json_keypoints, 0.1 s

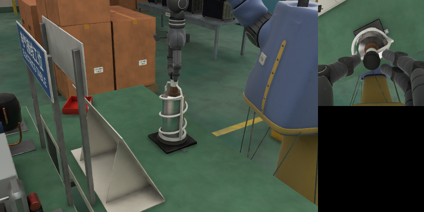R 545 4 310, 0 1 -100, -13 -99 -1, 39, tips 0 -31 176, 15 30 178, -15 30 178. Camera 807 1102 720, -16 -88 -44, -98 17 1
{"arm": {"points": [544.3, 2.1, 429.6, 548.6, 32.7, 309.9, 541.0, -25.6, 309.2], "thumb": [0.0, -31.1, 176.0], "index": [15.2, 30.2, 177.8], "middle": [-15.2, 30.1, 177.8]}}

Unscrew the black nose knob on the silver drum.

{"arm": {"points": [545.0, 2.2, 429.4, 561.7, 28.1, 309.8, 530.2, -21.4, 309.1], "thumb": [0.0, -30.5, 176.2], "index": [15.2, 30.1, 177.8], "middle": [-15.2, 29.8, 177.7]}}
